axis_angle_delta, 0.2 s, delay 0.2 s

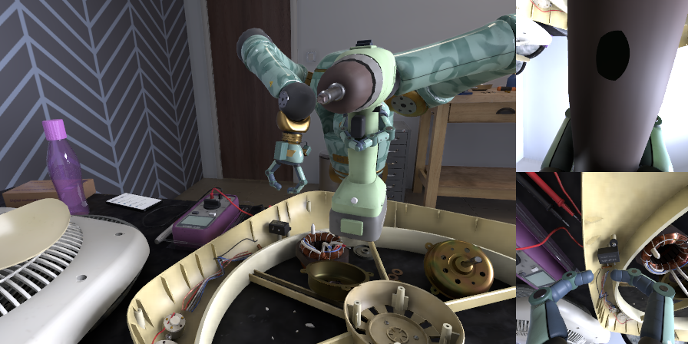R 413 107 103, 19 -4 -98, -22 97 -8, 14, tips 0 -13 84, 0 12 84. L 487 309 239, 84 38 -38, -41 91 -1, 0, tips 0 7 91, 0 4 95. Camera 787 506 323, -59 -75 -31, -77 63 -5

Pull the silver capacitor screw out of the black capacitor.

right position: 0.3 1.2 -1.8; rotation: -0.69 0.14 0.71 10.6; gripper: 1.5; thumb: 0.0 0.1 0.0; index: 0.0 0.0 0.0
left position: 0.0 0.1 -0.2; rotation: 0.20 -0.57 -0.80 9.8; thumb: 0.0 -2.2 -1.8; index: 0.0 3.3 -4.8
